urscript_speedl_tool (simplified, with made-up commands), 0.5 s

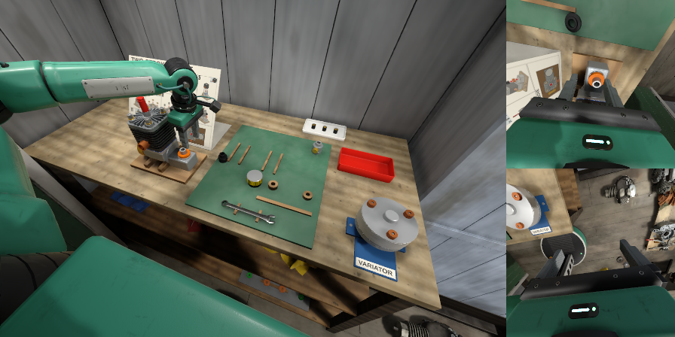R 520 294 82, 0 100 0, 93 0 -37, 110. L -206 420 532, -11 99 5, -36 0 -93, 50. Base. Head 22 46. Camera 548, 0 73 69, 100 0 0

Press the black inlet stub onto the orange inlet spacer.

right: speedl(in_tool([0.001, 0.001, 0.001, 0.00, 0.00, 0.00]), a=5)
right: rq_move(0)
left: speedl(in_tool([0.139, -0.093, 0.071, 0.00, -0.01, -0.02]), a=5)
left: rq_move(155)
set_base([0.000, 0.000, 0.000])
set_head([0.00, 0.00])
